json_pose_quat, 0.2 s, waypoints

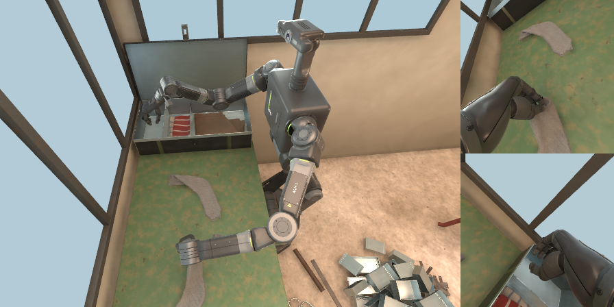R 630 -209 1064, 7 1 -100, 99 14 7, 17, tips 15 31 124, 21 63 125, 4 63 125, -13 63 122, -27 65 110. L 481 434 908, -7 19 -98, -30 93 20, 0, tips 16 -40 125, 23 -53 126, 4 -48 125, -13 -47 122, -28 -49 109. Base. Camera 392 777 1933, -10 -63 -77, -99 16 0
{"right": {"position": [0.630, -0.209, 1.064], "rotation": [0.025, 0.655, 0.755, 0.025], "gripper": 0.017, "thumb": [0.015, 0.031, 0.124], "index": [0.021, 0.063, 0.125], "middle": [0.004, 0.063, 0.125], "ring": [-0.013, 0.063, 0.122], "little": [-0.027, 0.065, 0.110]}, "left": {"position": [0.481, 0.434, 0.908], "rotation": [0.017, 0.156, -0.982, -0.101], "gripper": 0.000, "thumb": [0.016, -0.040, 0.125], "index": [0.023, -0.053, 0.126], "middle": [0.004, -0.048, 0.125], "ring": [-0.013, -0.047, 0.122], "little": [-0.028, -0.049, 0.109]}, "base": [0.000, 0.000, 0.000]}

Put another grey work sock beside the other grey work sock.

{"right": {"position": [0.631, -0.209, 1.064], "rotation": [0.024, 0.655, 0.755, 0.026], "middle": [0.004, 0.064, 0.125], "little": [-0.027, 0.066, 0.110]}, "left": {"position": [0.476, 0.434, 0.920], "rotation": [0.019, 0.160, -0.982, -0.101], "thumb": [0.020, -0.082, 0.102], "index": [0.018, -0.030, 0.115], "middle": [0.005, -0.037, 0.119]}}
